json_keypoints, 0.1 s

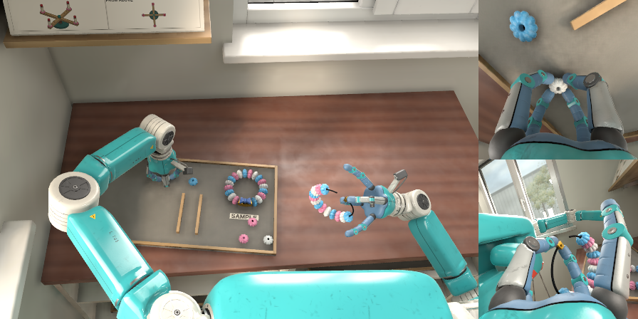R 343 -104 224, -16 89 42, 38 45 -81, 6, tips 0 -9 123, 76 0 122, 0 10 123, -76 0 122. L 537 344 21, 1 0 -100, -98 -20 -1, 22, tips 0 18 123, 17 0 123, 0 -17 122, -17 0 123. Base. Camera -138 196 1080, 57 -5 -82, -3 -100 4
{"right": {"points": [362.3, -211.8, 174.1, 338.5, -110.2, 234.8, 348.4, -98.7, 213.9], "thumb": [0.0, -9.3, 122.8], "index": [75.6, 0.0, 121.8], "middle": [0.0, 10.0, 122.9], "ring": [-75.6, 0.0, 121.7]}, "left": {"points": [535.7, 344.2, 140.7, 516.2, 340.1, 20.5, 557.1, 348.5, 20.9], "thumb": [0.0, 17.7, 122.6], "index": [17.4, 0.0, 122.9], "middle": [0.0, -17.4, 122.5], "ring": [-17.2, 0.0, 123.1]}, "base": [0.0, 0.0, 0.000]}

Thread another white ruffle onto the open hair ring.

{"right": {"points": [362.3, -211.7, 174.3, 339.5, -108.8, 232.6, 347.2, -99.9, 216.5], "thumb": [0.0, -2.7, 119.5], "index": [74.8, 0.0, 121.7], "middle": [0.0, 0.6, 118.3], "ring": [-75.0, 0.0, 122.1]}, "left": {"points": [539.8, 348.6, 162.0, 523.8, 339.9, 42.7, 549.2, 345.1, 41.7], "thumb": [0.0, 14.9, 120.8], "index": [11.3, 0.0, 119.5], "middle": [0.0, -12.4, 120.4], "ring": [-10.0, 0.0, 119.7]}}
